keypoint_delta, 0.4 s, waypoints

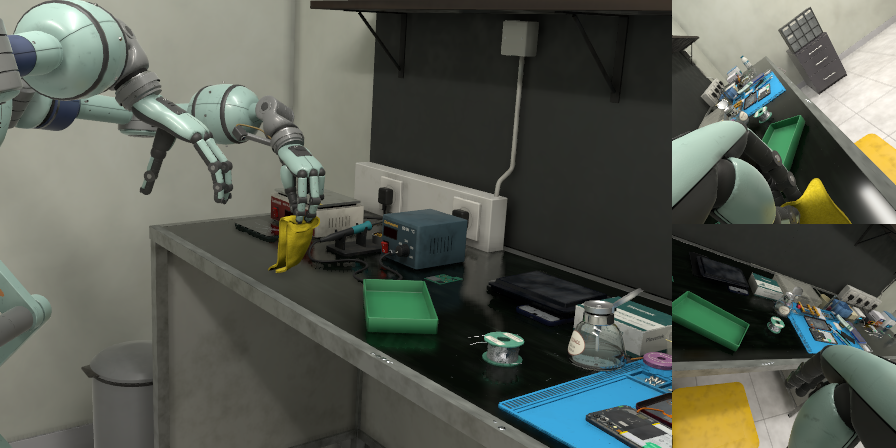R -206 233 1145, 0 100 0, 98 0 -20, 96, tips 15 -12 123, 21 106 124, 4 106 125, -13 107 122. L -52 343 1478, 9 99 -15, -55 17 82, 1, tips 15 -38 123, 24 -54 125, 7 -55 124, -10 -43 56. Camera 460, 1 23 97, 100 -4 0

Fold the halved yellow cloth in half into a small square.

R500500500 L503496495504499496499501503t501489496i498506498m500504498r500500500
